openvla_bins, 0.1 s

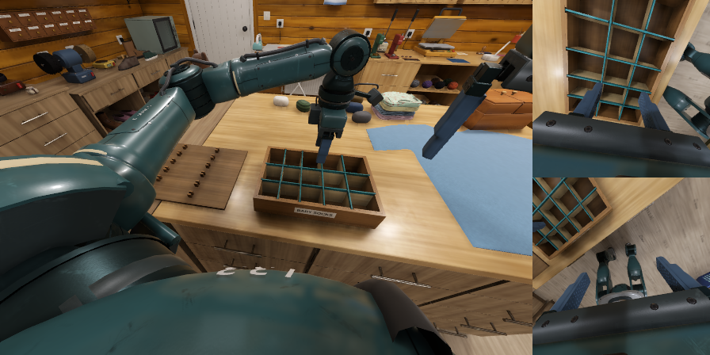R 250 -14 190, 0 70 72, 85 38 -36, 110. L 141 -71 460, 0 70 72, -17 71 -68, 60. Base. Head 32 46. Camera 456, 0 -70 -72

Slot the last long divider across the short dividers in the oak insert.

done
